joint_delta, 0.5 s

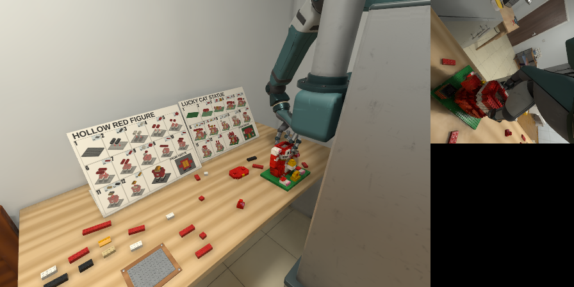R joints -63 73 75 72 150, 250 383 135, -33 2 -94, -6 -100 0, 37, tips 14 10 124, 13 81 125, 6 45 63. Torso joints 924. Base. Camera -429 40 533, 59 66 -47, 74 -68 -3

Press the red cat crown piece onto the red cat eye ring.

R500500500500500512t500492500i501510500m500498509
